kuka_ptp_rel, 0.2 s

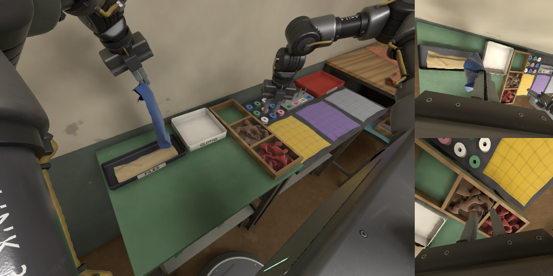R joints 124 52 -131 113 -70 13 11, 467 -402 147, 0 0 -100, -71 -71 0, 26. L joints 123 1 -123 61 -51 46 -21, 657 17 316, 12 -31 -94, -11 -95 30, 3. Torso joints 753. Base. Camera 161 175 615, 52 -43 -74, -60 -80 5

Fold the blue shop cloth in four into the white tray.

R: PTP_REL {A1 -0.04, A2 0.04, A3 -0.03, A4 -0.10, A5 0.03, A6 0.01, A7 -0.13}
L: PTP_REL {A1 -0.03, A2 -0.13, A3 -0.06, A4 -0.17, A5 0.00, A6 0.09, A7 -0.02}
L: GRIP(5.3)
